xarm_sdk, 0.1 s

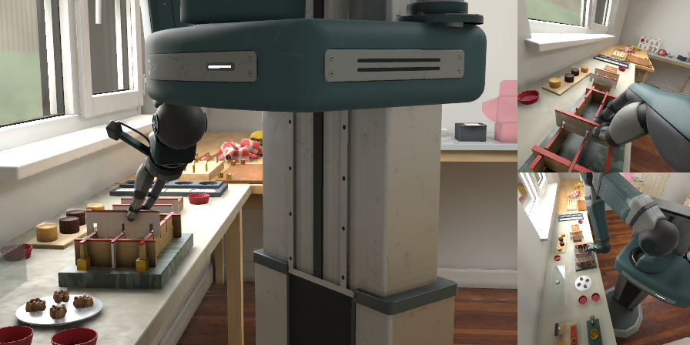R 8 -413 108, 32 -39 -86, -69 -72 7, 0, tips 15 38 124, 21 52 125, 4 53 125. Base. Camera 494 643 356, -57 -81 -16, -82 58 -1
arm.set_servo_cartesian([7.8, -412.7, 108.4, 175.2, -30.0, -41.1])
arm.set_gripper_position(0)
arm.move_thumb(15.0, 38.3, 123.7)
arm.move_index(20.8, 52.1, 125.4)
arm.move_middle(4.1, 52.6, 125.2)
base.move(0.0, 0.0, 0.0)

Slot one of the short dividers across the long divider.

arm.set_servo_cartesian([7.3, -411.7, 99.3, 175.1, -30.1, -41.0])
arm.move_thumb(16.2, 51.9, 119.0)
arm.move_index(20.0, 42.7, 121.6)
arm.move_middle(4.4, 47.9, 123.0)
